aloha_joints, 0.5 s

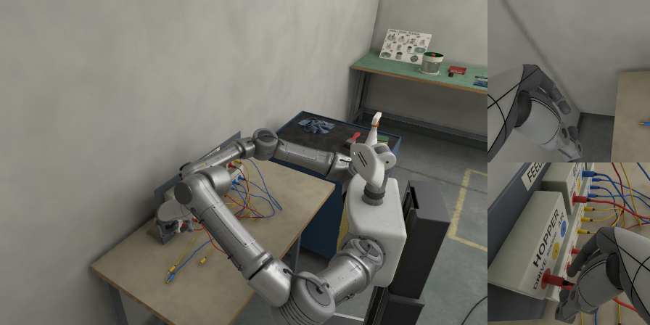R joints 103 25 -87 61 -105 98 1, 749 -31 203, 65 7 -76, -31 -89 -35, 10, tips 17 32 122, 18 70 124, 7 46 80, -11 44 71. L joints 115 87 -80 87 -84 83 -134, 602 350 462, 5 -17 -98, -96 -29 0, 10, tips 17 -32 122, 18 -70 124, 7 -47 80, -11 -43 71. Torso joints 654. Base. Camera 245 1027 1171, 20 -81 -54, -97 -24 1
[2.011, 1.523, -1.402, 1.525, -1.465, 1.450, -2.334, 0.10, 0.017, -0.032, 0.122, 0.018, -0.070, 0.124, 0.007, -0.047, 0.080, -0.011, -0.043, 0.071, 1.793, 0.438, -1.515, 1.068, -1.832, 1.717, 0.017, 0.10, 0.017, 0.032, 0.122, 0.018, 0.070, 0.124, 0.007, 0.046, 0.080, -0.011, 0.044, 0.071, 0.654, 0.000, 0.000, 0.000]

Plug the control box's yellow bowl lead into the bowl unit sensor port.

[2.010, 1.522, -1.402, 1.524, -1.465, 1.449, -2.335, 0.10, 0.016, -0.032, 0.122, 0.018, -0.069, 0.124, 0.007, -0.047, 0.081, -0.011, -0.044, 0.072, 1.835, 0.520, -1.516, 1.264, -1.848, 1.684, -0.103, 0.10, 0.016, 0.032, 0.122, 0.018, 0.069, 0.124, 0.007, 0.047, 0.080, -0.011, 0.044, 0.071, 0.654, 0.000, 0.000, 0.000]
